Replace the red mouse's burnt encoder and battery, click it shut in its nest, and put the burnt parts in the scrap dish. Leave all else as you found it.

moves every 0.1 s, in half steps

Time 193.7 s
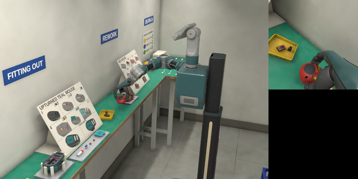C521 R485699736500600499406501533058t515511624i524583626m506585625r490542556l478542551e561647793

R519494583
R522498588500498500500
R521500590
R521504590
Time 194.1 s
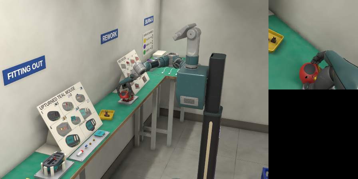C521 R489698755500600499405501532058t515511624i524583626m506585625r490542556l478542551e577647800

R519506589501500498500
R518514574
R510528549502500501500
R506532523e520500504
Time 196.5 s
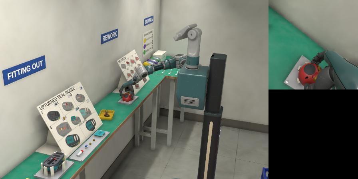C521 R492710772498600495405500531058t515509624i524581625m506583624r490542556l478542551e590650802

R503524497
hold
R503520497
R503504497506500495500
R501490496510500495500
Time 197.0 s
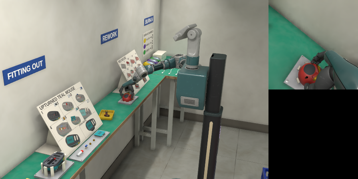C521 R492710772500600497405501531058t515510624i524581625m506584625r490542556l478542551e590650802

R501488496507500496500
hold
R501490496
hold
Rt501517498i499492499m500491498
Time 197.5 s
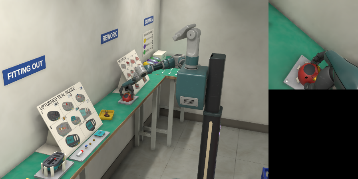C521 R492709772501600499405501531057t515510625i524582625m506584625r490542556l478542551e589649802

Rt500506500i500497500m500497500
Rt500499500i500501500m500501500
Rt500498500i500502500m500502500
Rt500498500i500503500m500502500
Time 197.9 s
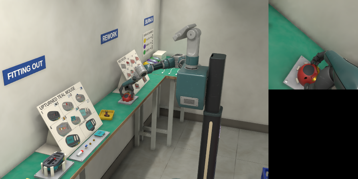C521 R492708772501600499405501531060t515509625i524582625m506585625r490542556l478542551e589649802

Rt500497500i500503500m500503500
Rt500494500i500507500m500506500r500499502l500499501
Rt500490500i500511500m500510500r500497503
Rt500490500i500511500m500510500r500499506l501498505
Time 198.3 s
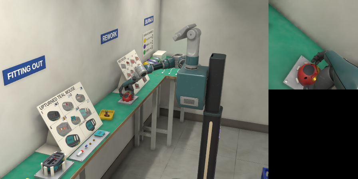C521 R492708772501600499405501531070t515505625i524588626m506590625r490542557l478541551e589649802

Rm500506500r500499504l501499504
Rm500502500
Rr500501504l500499504
R503494497
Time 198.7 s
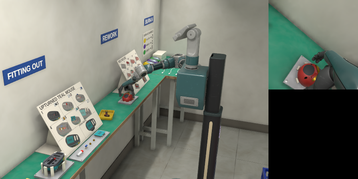C521 R492708772501600499405501531086t515496625i524597626m506598625r490540562l478539556e589649802

R503468497500502500500r500500503
R505440497499504502500l501500501
R520422496r500499501
R535416494
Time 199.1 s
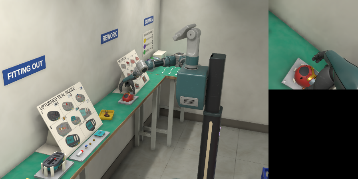C521 R494698772500600499406501533086t515496625i524597626m506598625r490540566l479539559e591646803

R544416492e538472505
R545424490500500500500e539474501
R529454492
hold
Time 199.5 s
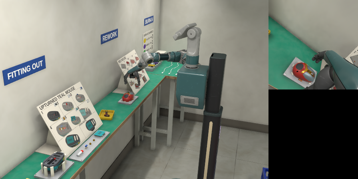C521 R502683771500600499406500533086t515496625i524597626m506598625r491540566l479539559e598641803

hold
hold
hold
hold
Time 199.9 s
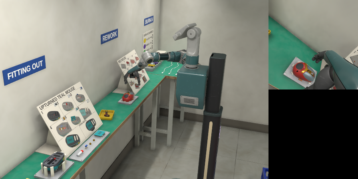C521 R502683771500600499406500533086t515496625i524597626m506598625r491540566l479539559e598641803

hold
hold
hold
hold
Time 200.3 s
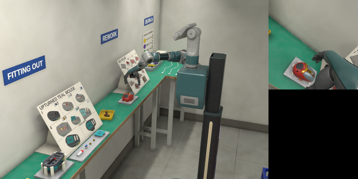C521 R502683771500600499406500533086t515496625i524597626m506598625r491540566l479539559e598641803

hold
hold
hold
hold
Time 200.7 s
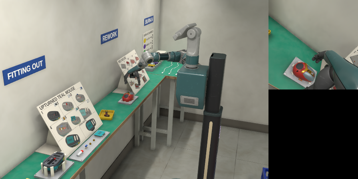C521 R502683771500600499406500533086t515496625i524597626m506598625r491540566l479539559e598641803

done
